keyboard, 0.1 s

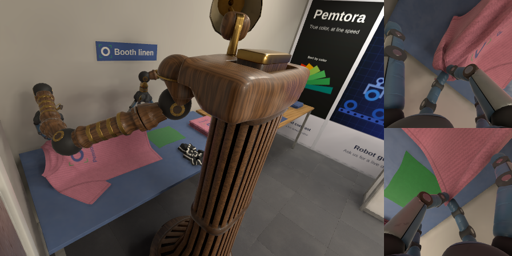R -297 653 1385, -5 100 5, -68 -7 73, 0, tips 0 -10 179, 116 0 177, 1 10 179, -116 0 177. L -714 683 967, -4 100 5, 73 0 68, 0, tips 0 8 178, 123 0 175, 0 -11 179, -116 0 177. Base. Camera 1703, 7 47 88, 99 -14 0

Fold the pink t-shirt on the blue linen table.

R> r9 x1 L> r9 x1
